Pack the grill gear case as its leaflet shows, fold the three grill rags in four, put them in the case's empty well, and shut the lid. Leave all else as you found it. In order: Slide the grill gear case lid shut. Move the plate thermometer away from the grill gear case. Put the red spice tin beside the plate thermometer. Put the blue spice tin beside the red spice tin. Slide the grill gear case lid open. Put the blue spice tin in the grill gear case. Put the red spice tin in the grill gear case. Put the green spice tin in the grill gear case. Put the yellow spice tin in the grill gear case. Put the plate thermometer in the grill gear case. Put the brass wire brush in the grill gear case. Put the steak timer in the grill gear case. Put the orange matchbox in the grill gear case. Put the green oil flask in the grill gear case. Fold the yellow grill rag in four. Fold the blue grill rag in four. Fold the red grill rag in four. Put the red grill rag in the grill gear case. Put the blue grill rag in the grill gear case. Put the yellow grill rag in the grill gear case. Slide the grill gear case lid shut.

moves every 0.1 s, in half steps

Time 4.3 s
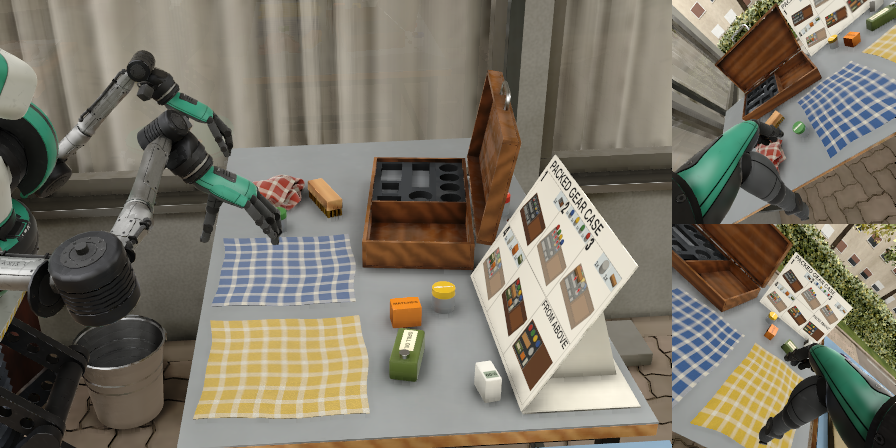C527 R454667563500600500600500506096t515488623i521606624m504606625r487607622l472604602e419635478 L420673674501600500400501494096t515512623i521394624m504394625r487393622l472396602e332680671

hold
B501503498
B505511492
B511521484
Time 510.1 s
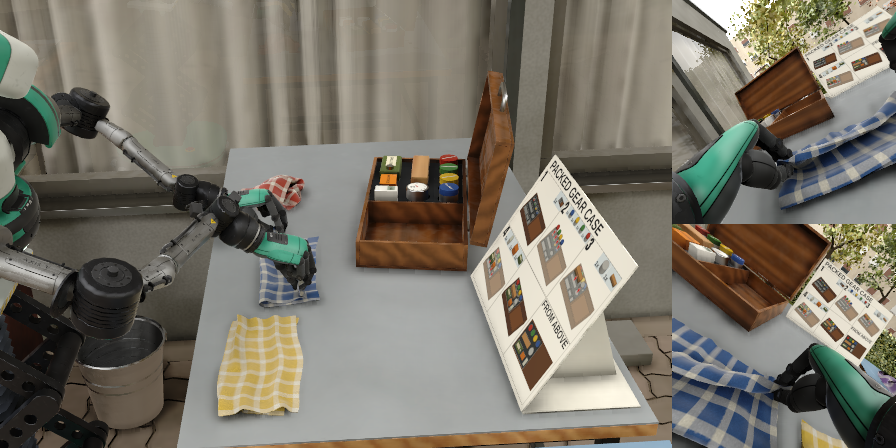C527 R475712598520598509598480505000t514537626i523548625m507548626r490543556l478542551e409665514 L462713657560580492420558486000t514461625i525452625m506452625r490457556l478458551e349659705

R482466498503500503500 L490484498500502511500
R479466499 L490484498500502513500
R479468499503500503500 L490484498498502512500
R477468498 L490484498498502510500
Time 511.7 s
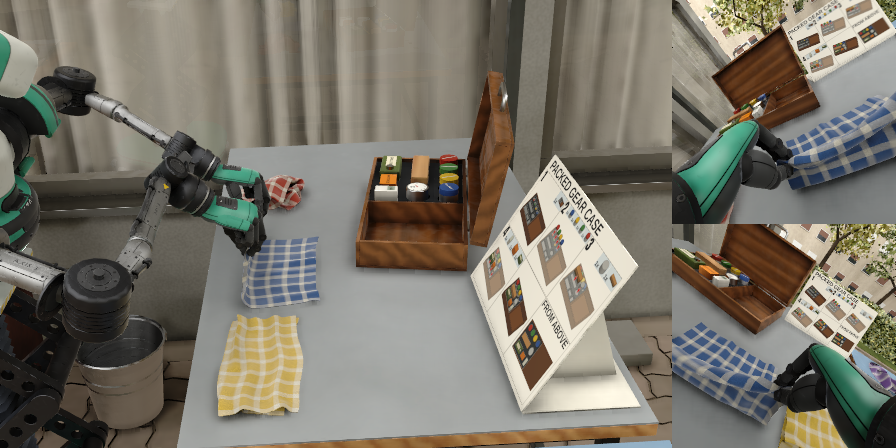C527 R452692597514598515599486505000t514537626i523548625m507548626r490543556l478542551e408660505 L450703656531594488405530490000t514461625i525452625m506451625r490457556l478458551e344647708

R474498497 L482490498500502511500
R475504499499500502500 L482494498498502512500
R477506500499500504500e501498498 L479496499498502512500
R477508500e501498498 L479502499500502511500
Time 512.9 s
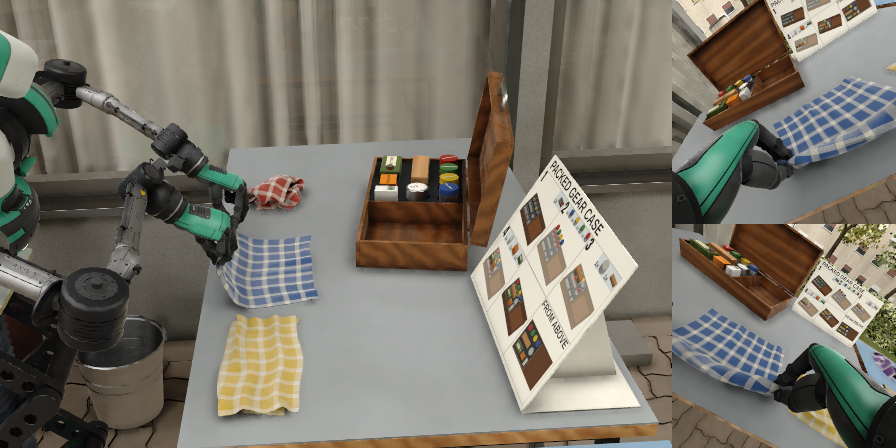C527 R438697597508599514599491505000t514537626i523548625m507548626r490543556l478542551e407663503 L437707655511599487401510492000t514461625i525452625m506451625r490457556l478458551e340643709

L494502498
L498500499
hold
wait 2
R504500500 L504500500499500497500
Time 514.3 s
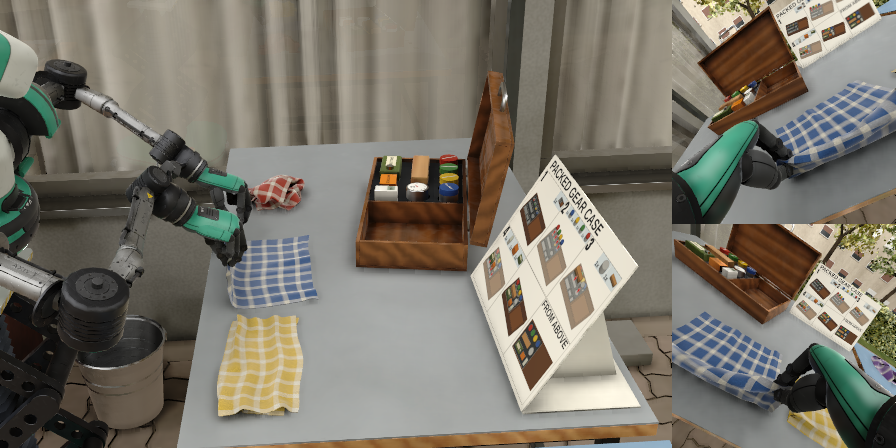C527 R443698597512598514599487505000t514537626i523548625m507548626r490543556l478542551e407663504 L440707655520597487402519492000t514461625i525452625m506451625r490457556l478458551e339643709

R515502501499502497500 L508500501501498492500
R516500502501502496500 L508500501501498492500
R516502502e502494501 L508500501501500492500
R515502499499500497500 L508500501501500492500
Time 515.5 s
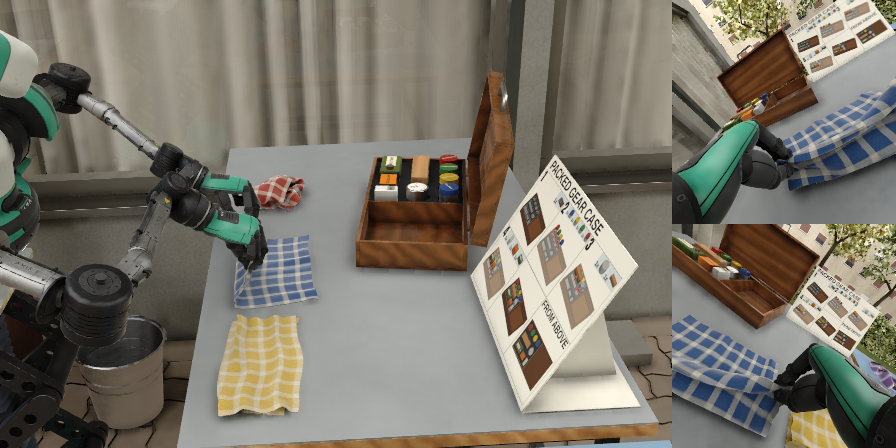C527 R453700597517598513598483504000t514537626i523548625m507548626r490543556l478542551e407663506 L446708656537592489407536490000t514461625i525452625m506451625r490457556l478458551e341646708

R515506501501500498500 L506502500499498491500
R516506502 L506502500501498492500
R515506501501500498500 L506500500501500492500
R515506501 L508502501501500492500
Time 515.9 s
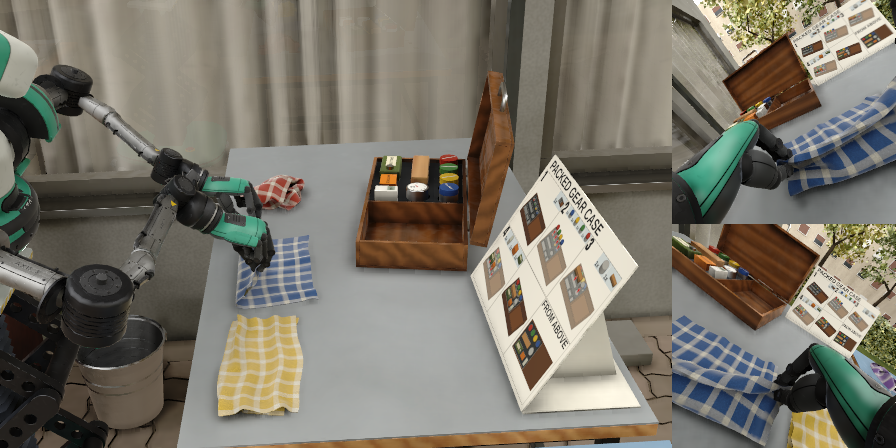C527 R457702597518598513598482504000t514537626i523548625m507548626r490543556l478542551e407664506 L447708656542590489410541489000t514461625i525452625m506451625r490457556l478458551e341647708

R515508501 L508502501501498492500
R515508501 L506502500501498492500
R515506501499500497500 L506502500501498492500
R515506501 L506502500501498492500
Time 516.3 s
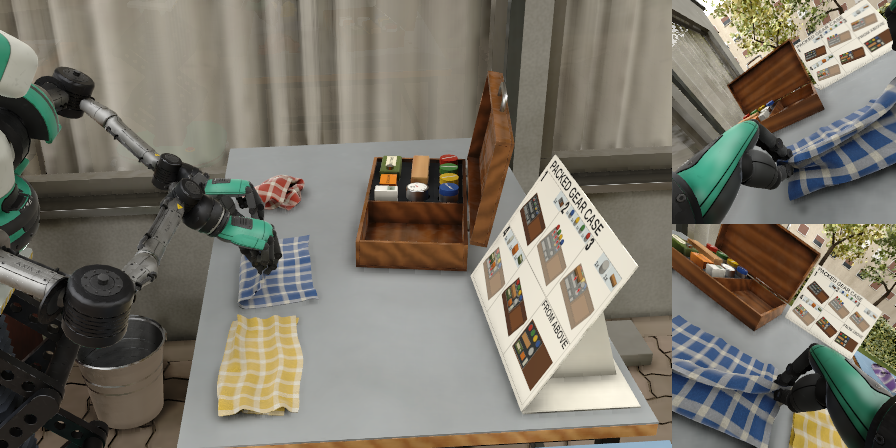C527 R460703598518598513598481504000t514537626i523548625m507548626r490543556l478542551e407664507 L449709656548587491412546488000t514461625i525452625m506451625r490457556l478458551e342648708

R515506501 L506502500501500492500
R515508499 L506502500501500492500
R515506501e503494503 L508502501499498491500
R515508501 L508502501499498491500
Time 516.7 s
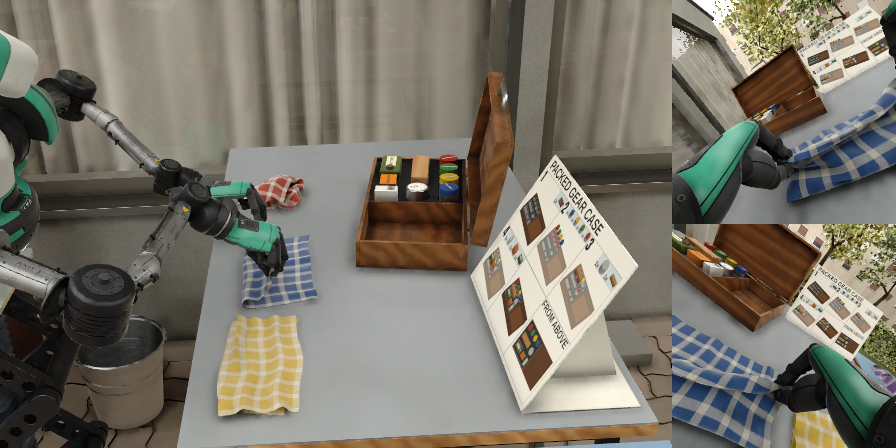C527 R463705598519597512598481504000t514537626i523548625m507548626r490543556l478542551e408664508 L451709656553585491415552487000t514461625i525452625m506451625r490457556l478458551e343650708

R515506501 L508502501501498492500
R515508501 L506502500501500492500
R515506501499500497500 L506502500501500492500
R515506501 L506502500501498492500
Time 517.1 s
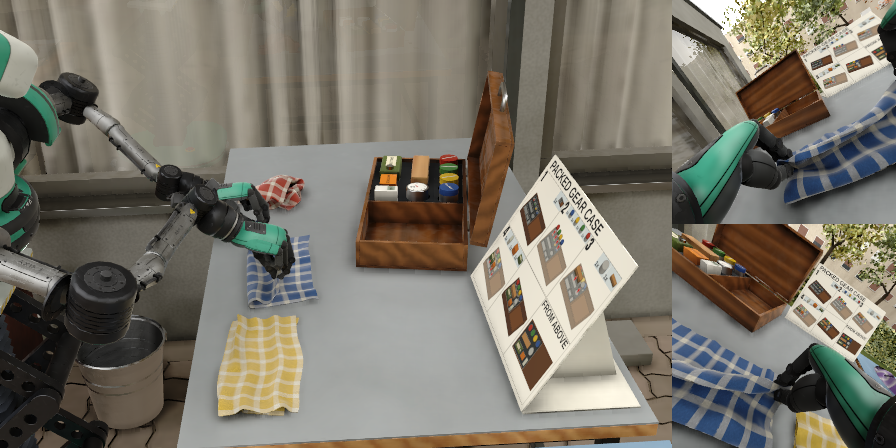C527 R466707598519597512598480504000t514537626i523548625m507548626r490543556l478542551e408664509 L453710656558581491418556487000t514461625i525452625m506452625r490457556l478458551e344652707

R515506499 L506500500501498492500
R513506500 L506502500501498492500
R511506500 L508502501501498492500
R508504501 L506502500501500492500
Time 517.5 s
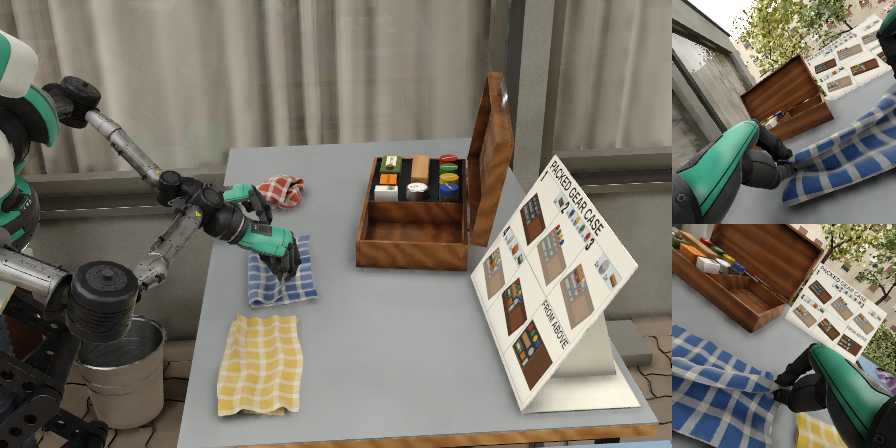C527 R469708598520597512598480504000t514537626i523548625m507548626r490543556l478542551e408664510 L454710657562578493422561486000t514461625i525452625m506452625r490457556l478458551e345654707

R506502500 L506502500500500494500
L504500500500500496500
hold
R500500500
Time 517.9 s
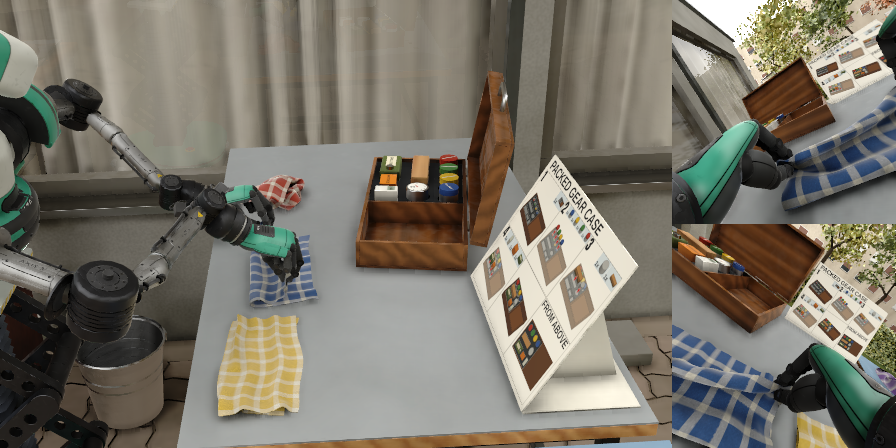C527 R470708598520597512598480504000t514537626i523548625m507548626r490543556l478542551e408664510 L455710657565576493424564487000t514461625i525452625m506452625r490457556l478458551e345655706

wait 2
R502502501 L498502499
R504504501 L497506501501498496500
R506506500 L497510501
R506508500499500502500 L497510501500498496500
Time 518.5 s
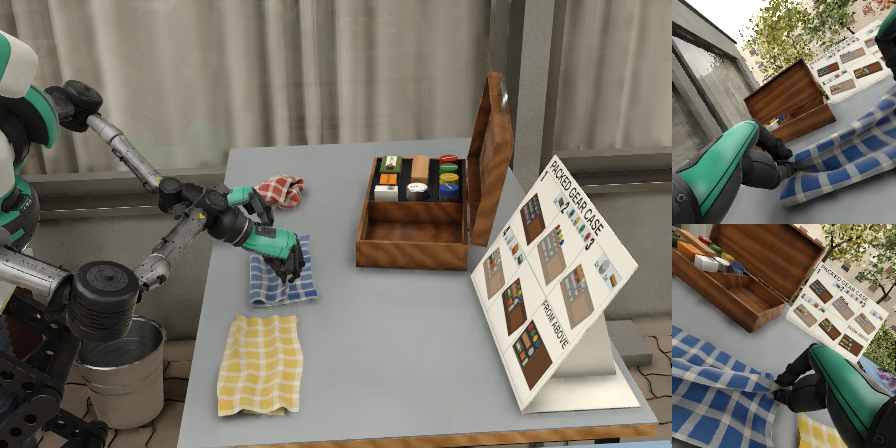C527 R471709598520597512598480504000t514537626i523548625m507548626r490543556l478542551e408665511 L455711657566575494425565486000t514461625i525452625m506452625r490457556l478458551e346656706

R506508500 L496508500
R506508500497500501500 L492510499
R506508500 L487510500501500498500
R506508500 L487508500
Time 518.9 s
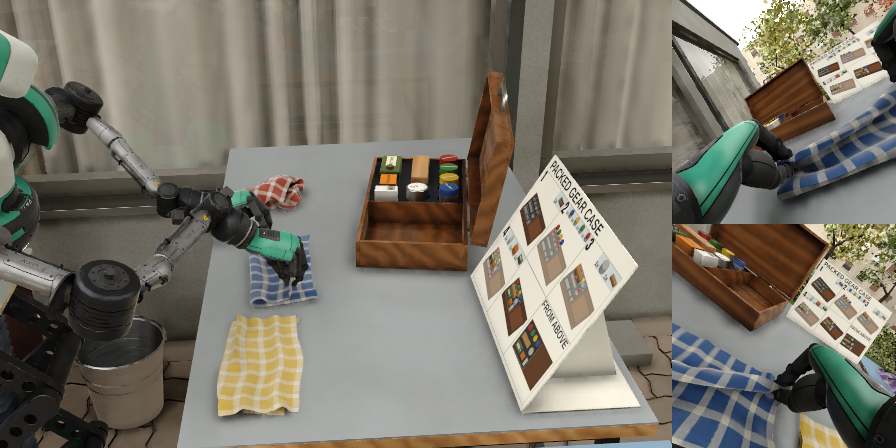C527 R472711599519598511598481504000t514537626i523548625m507548626r490543556l478542551e408665512 L454713657567574494426566486000t514461625i525452625m506452625r490457556l478458551e345657706

R506508500499500502500 L487506500
R504506500 L487506500
R504506500499500502500 L487508500
R506506500 L487508500
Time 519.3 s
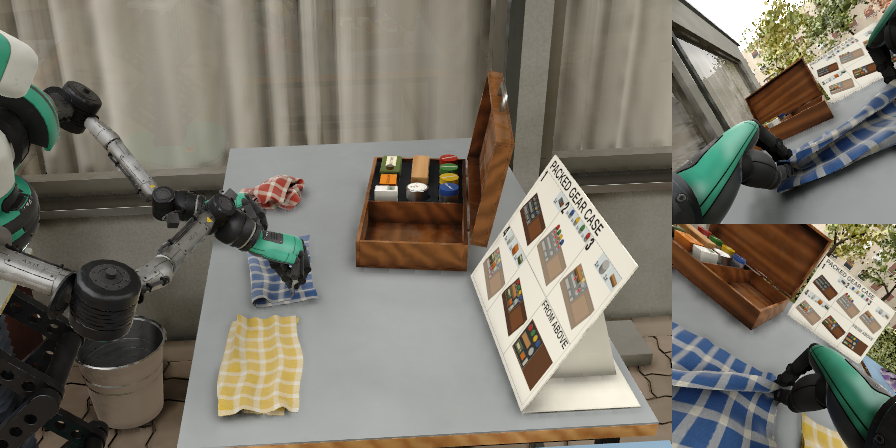C527 R473713599517598510598482504000t514537626i523548625m507548626r490543556l478542551e408665513 L451715657568573494427566486000t514461625i525452625m506452625r490457556l478458551e344656706

hold
hold
hold
hold
R501500498 L500500500501500503500
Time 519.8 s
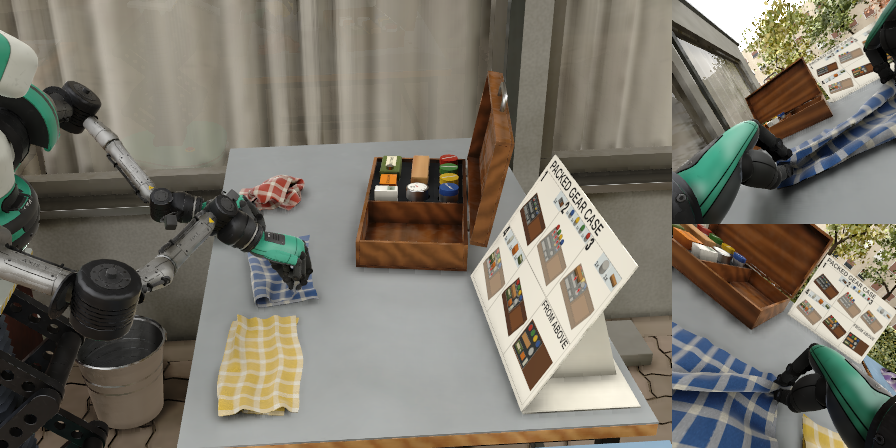C527 R473713599517598510598482505000t514537626i523548625m507548626r490543556l478542551e408665513 L450715657567574494426566486000t514461625i525452625m506452625r490457556l478458551e344656706

R500502500499500502500 L502500501500500504500
L503498499500500506500
L504498501500500506500
R501500498 L504498501502502507500
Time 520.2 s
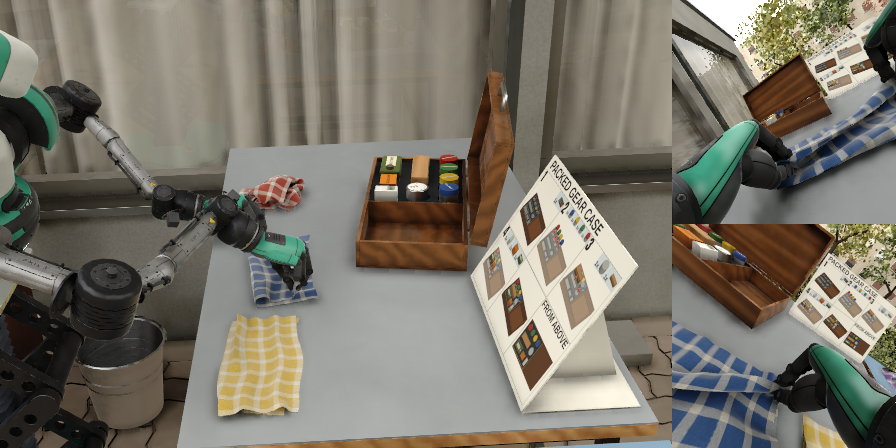C527 R473714599516598510598483505000t514537626i523548625m507548626r490543556l478542551e408666514 L451715657564576494424563486000t514461625i525452625m506452625r490457556l478458551e344656706

R503502499497500501500 L504500501502502507500
L503500499502502507500
L503500499500500506500
R500500500499500502500 L503498499500500506500
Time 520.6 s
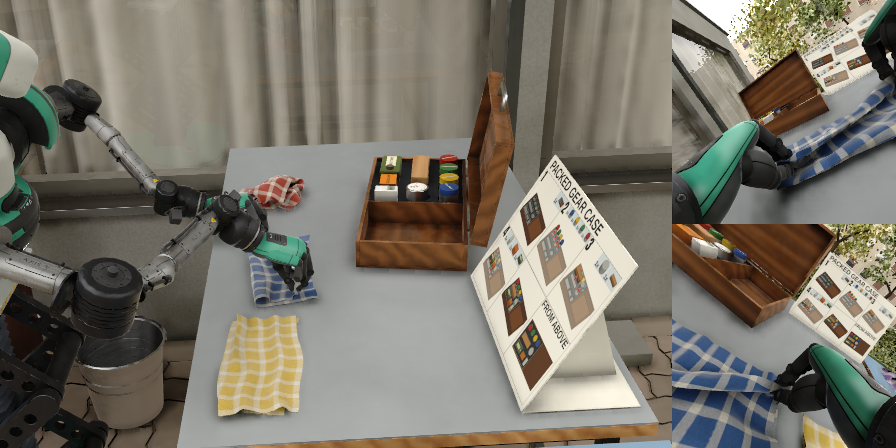C527 R474714599516598509599484505000t514537626i523548625m507548626r490543556l478542551e408665514 L451716657560579494421559487000t514461625i525452625m506452625r490457556l478458551e345655706

L504498500502500507500
R500500500 L504498501502502507500
R500502500 L504498501500502506500
R500502500499500502500 L504498501500500506500
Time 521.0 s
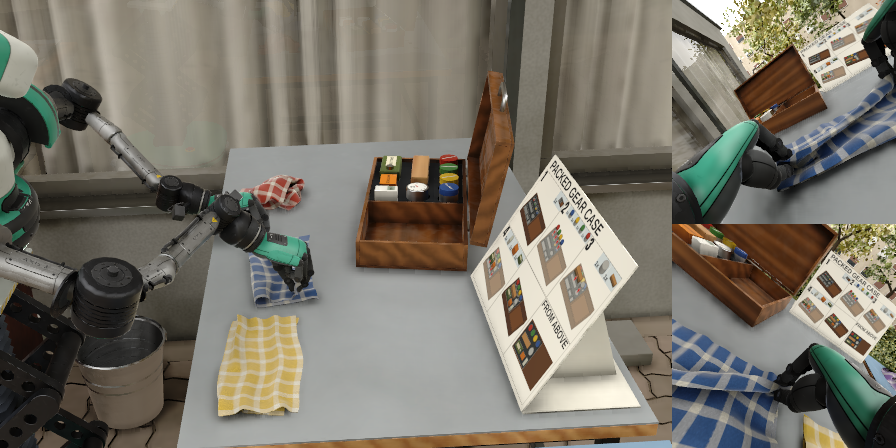C527 R474714599515599508599485505000t514537626i523548625m507548626r490543556l478542551e408665515 L452715657557582494418556488000t514461625i525452625m506452625r490457556l478458551e345655706

L504500500502500507500
R500500500 L504500500502500507500
L504498500500502506500
R500502500499500502500 L502498501500502506500
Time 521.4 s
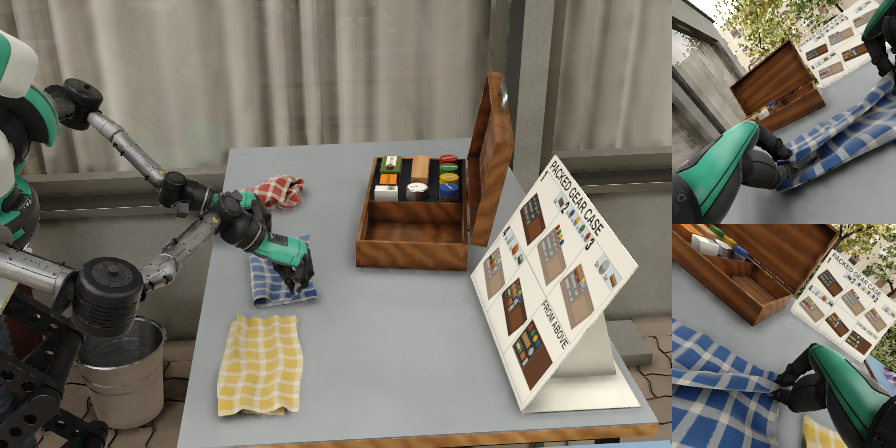C527 R474715599514599508599486505000t514537626i523548625m507548626r490543556l478542551e408665515 L453716657552585494415552489000t514461625i525452625m506452625r490457556l478458551e346655706

L502498501
R502500501 L503500499500500506500
R502500501499498502500 L504500500502500507500
L504498500502500507500e508492501
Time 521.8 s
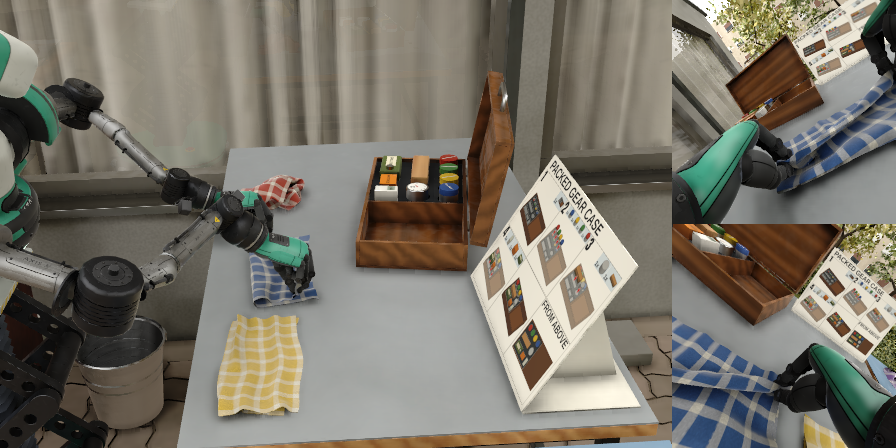C527 R474715599512599508599487506000t514537626i523548625m507548626r490543556l478542551e409665515 L454716657549587495413548489000t514461625i525452625m506452625r490457556l478458551e346654706

R500502500 L504498501502500507500
L504498501500500506500
R500502500499500502500 L504500501500502506500
L504500500500502506500
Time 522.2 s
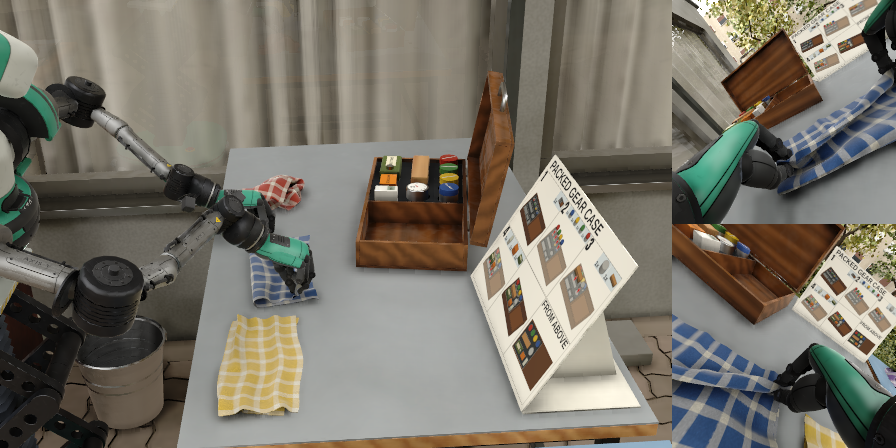C527 R474715599512599508599488506000t514537626i523548625m507548626r490543556l478542551e409665516 L454716657545589494411544490000t514461625i525452625m506451625r490457556l478458551e348653706

L504500500502500507500
R500500500 L504500500502500507500
R500502500497500501500 L504500500500500506500
L504500500500500506500
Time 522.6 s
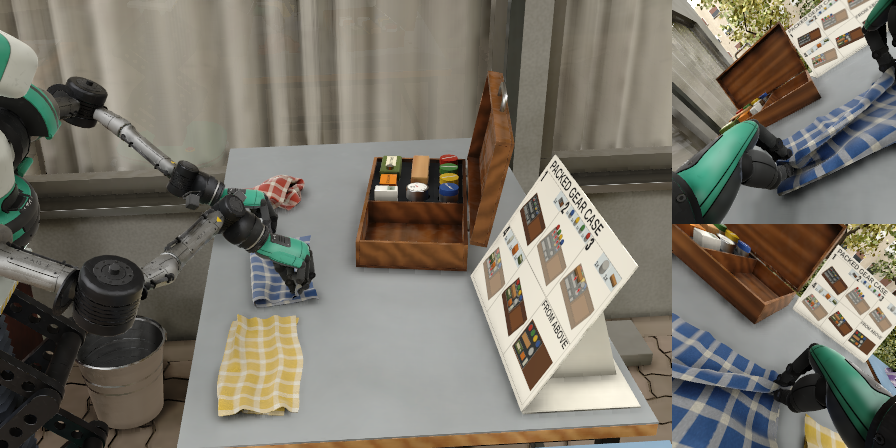C527 R474716599511599506599489506000t514537626i523548625m507548626r490543556l478542551e409665516 L455716657540591495409540490000t514461625i525452625m506451625r490457556l478458551e349653706

R502500501 L504498500500500506500
L504498500502502507500
R500502500499500502500 L504500500502502507500
R500502500 L504500501500500506500
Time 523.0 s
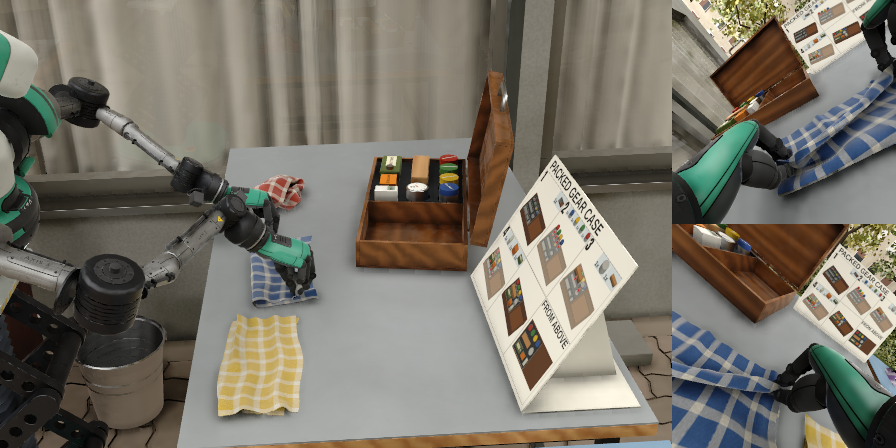C527 R474716599510599506599489506000t514537626i523548625m507548626r490543556l478542551e409665517 L456716657536593495407535491000t514461625i525452625m506451625r490457556l478458551e350653706

L504500501500500506500
R500500500499500502500 L504500501500500504500
L504500500502500507500
R502502501 L504500500502500507500
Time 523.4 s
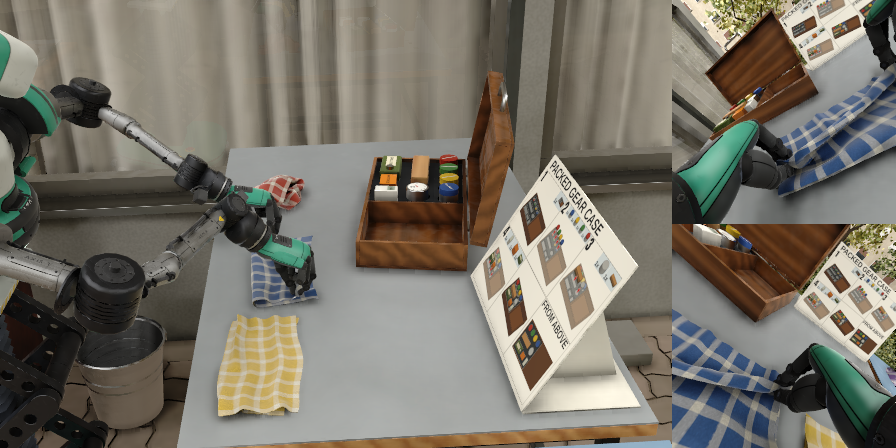C527 R474716599509599506599490506000t514537626i523548625m507548626r490543556l478542551e409665517 L457716657531595496405531491000t514461625i525452625m506451625r490457556l478458551e352653705

L506500500500500506500
R502502501499500502500 L506500500500500506500
L504500500500500506500
R500500500 L504500500502502507500
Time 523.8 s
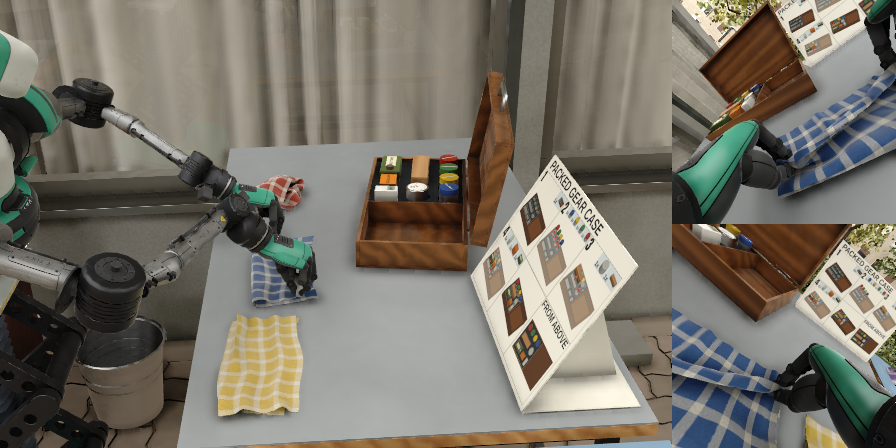C527 R475717599508600505599491506000t514537626i523548625m507548626r490543556l478542551e409665518 L457716657527596496404527491000t514461625i525452625m506451625r490457556l478458551e353654705

R500500500 L504500500502502507500
R500502500499500502500 L504500500500500506500
Re504492501 L504500501500500506500
R500500500499500502500 L506500502500500506500
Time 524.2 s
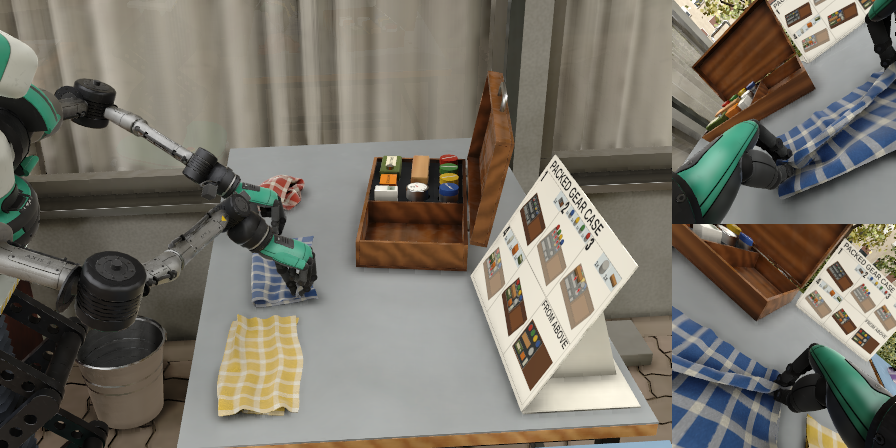C527 R475717599508600505600492506000t514537626i523548625m507548626r490543556l478542551e409665518 L458716657522597496403522492000t514461625i525452625m506451625r490457556l478458551e355654704

R503500499 L504500500502500507500
L504500500
R500502500499500502500 L504500500500502504500
hold
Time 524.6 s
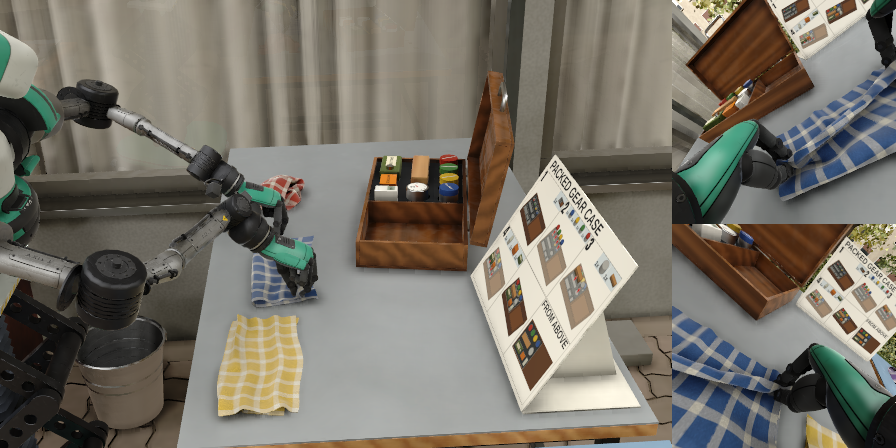C527 R475717599507600505600493506000t514537626i523548625m507548626r490543556l478542551e409664518 L459716657519598496402518492000t514461625i525452625m506451625r490457556l478458551e357654704

R500500500 L502500501499500502500
hold
hold
R500500500 L502500501501500503500
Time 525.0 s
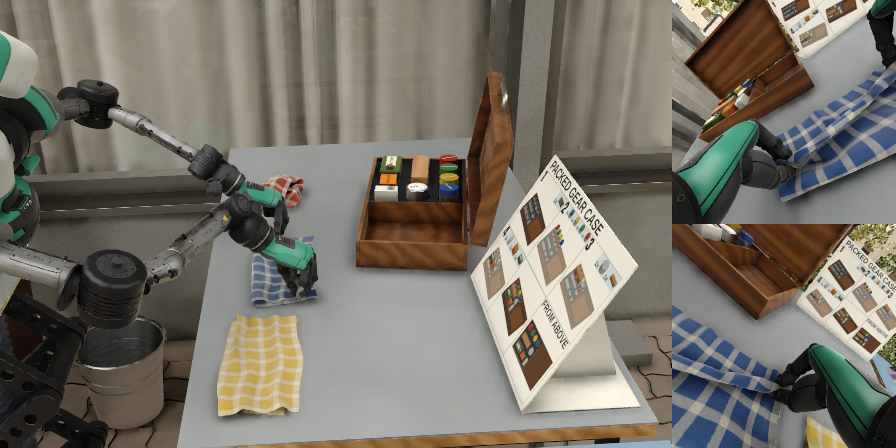C527 R475717599506600505600493506000t514537626i523548625m507548626r490543556l478542551e409664518 L459716657518598496402518492000t514461625i525452625m506451625r490457556l478458551e357654704

L503500499502500505500
R502502501 L504500500502500507500
R502502501499500502500 L504500500500500506500
L506500500500502506500
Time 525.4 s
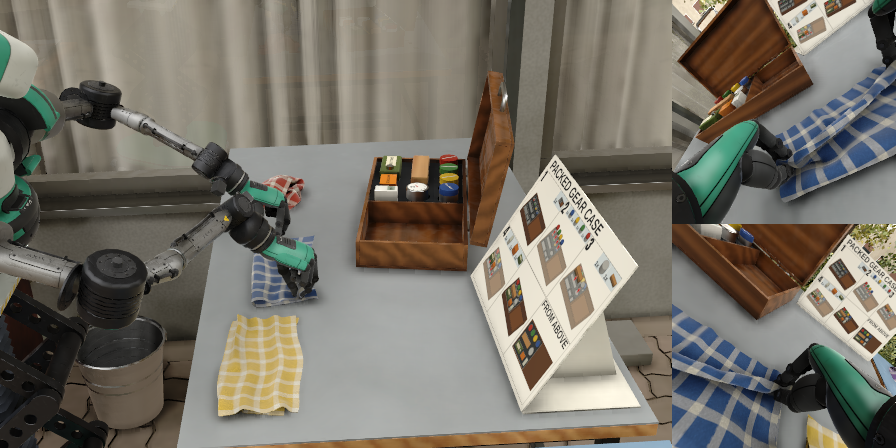C527 R475718599506600504600494506000t514537626i523548625m507548626r490543556l478542551e409664519 L460716657514599497401513492000t514461625i525452625m506451625r490457556l478458551e359654703

R500500500 L506500500500502506500
L504500501500500506500
R500502500499500502500 L504500501502500507500
L504500500502500507500
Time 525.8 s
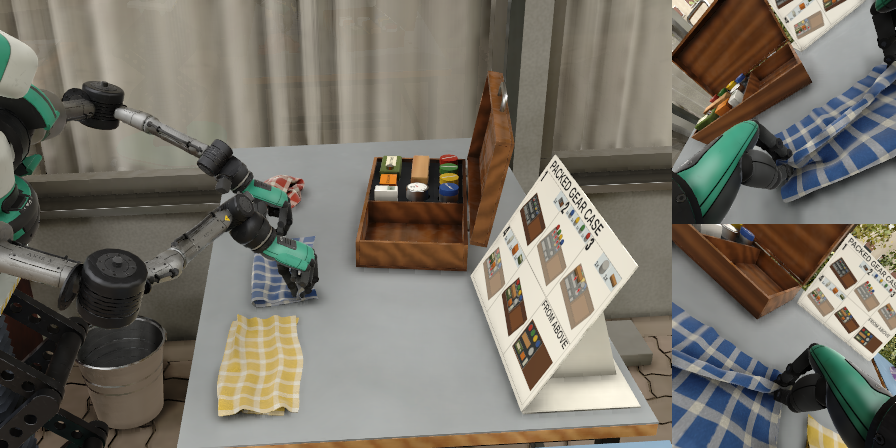C527 R475718599505600504600495506000t514537626i523548625m507548626r490543556l478542551e409664519 L461716657509600497401509493000t514461625i525452625m506451625r490457556l478458551e361654702

L504502500
L502500501499500502500
L500500500
hold
hold
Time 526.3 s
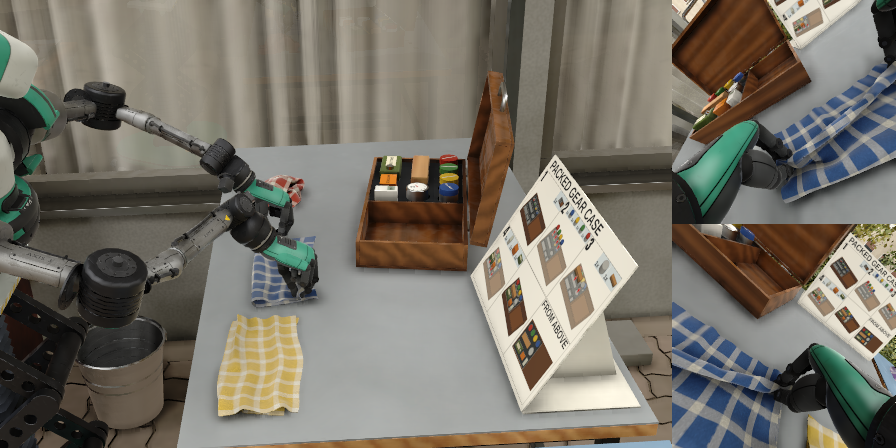C527 R475718599505600504600495506000t514537626i523548625m507548626r490543556l478542551e409664519 L461717657507600497400507493000t514461625i525452625m506451625r490457556l478458551e362654702

hold
hold
hold
L502502501
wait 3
L500500500501500503500t503487495i497505498m499504497r500500501
